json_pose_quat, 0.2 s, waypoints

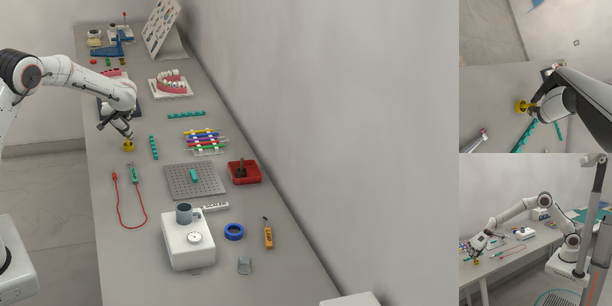R 653 417 67, 42 11 -90, -19 98 4, 0, tips 21 51 177, 23 80 179, 9 62 104, -14 57 92, -30 56 83. Base. Camera 40 -1182 1028, 47 71 -52, 84 -54 3
{"arm": {"position": [0.653, 0.417, 0.067], "rotation": [0.218, -0.087, 0.971, 0.038], "gripper": 0.000, "thumb": [0.021, 0.051, 0.177], "index": [0.023, 0.080, 0.179], "middle": [0.009, 0.062, 0.104], "ring": [-0.014, 0.057, 0.092], "little": [-0.030, 0.056, 0.083]}, "base": [0.000, 0.000, 0.000]}

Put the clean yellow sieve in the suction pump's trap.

{"arm": {"position": [0.653, 0.417, 0.066], "rotation": [0.218, -0.083, 0.972, 0.039], "thumb": [0.023, 0.069, 0.170], "index": [0.026, 0.062, 0.171], "middle": [0.009, 0.062, 0.099], "ring": [-0.014, 0.057, 0.088], "little": [-0.029, 0.057, 0.079]}}
